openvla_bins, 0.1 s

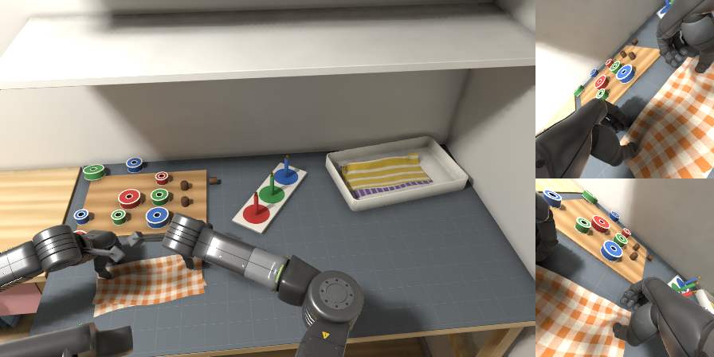R -182 185 1050, 0 74 67, -7 -67 74, 35, tips 15 22 124, 21 72 126, 4 72 126, -12 73 122, -27 75 110. L -366 206 1025, 0 74 67, -11 67 -74, 29, tips 15 -25 124, 21 -70 125, 4 -69 125, -12 -70 122, -28 -72 109. Base. Camera 855, 1 -74 -67

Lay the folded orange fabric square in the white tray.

128 128 128 128 128 128 91 128 129 128 128 127 128 128 126 128 128 127 128 128 128 128 128 128 128 128 128 128 90 128 126 128 128 129 128 128 129 128 128 130 128 128 130 128 128 128 128
